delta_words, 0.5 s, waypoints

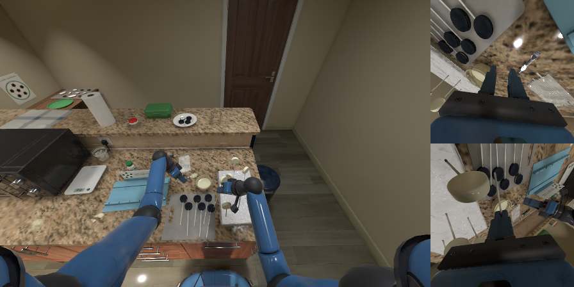R 24 687 369, -56 76 33, -82 -54 -16, 3. L -201 781 493, 41 91 -2, -58 28 76, 27. Base. Camera 1775, 0 69 72, 100 0 0

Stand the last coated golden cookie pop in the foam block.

R right 115 up 1 away 3 tipaway 29 cw 23 tipright 20 open 3 L left 25 down 24 away 40 tipaway 6 cw 16 tipleft 23 B500500500
